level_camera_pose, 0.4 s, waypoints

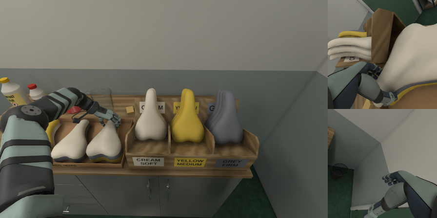R 532 206 116, 1 100 0, 74 -1 67, 81, tips 13 -10 103, 18 89 104, 3 90 105, -11 90 102. L -276 570 525, 3 100 9, -100 2 2, 59, tips 13 -6 105, 18 -77 105, 4 -78 105, -11 -78 102. Base. Head 23 41. Camera 1547, 0 66 75, 100 0 0
R633551279501600500574499567081t500500500i500500500m500500500r500500500 L431643381503600509400502502059t500500500i500500500m500500500r500500500 B500500500 E500500

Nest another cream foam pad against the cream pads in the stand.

L431642381503600509400502502064t500505500i500499500m500501500
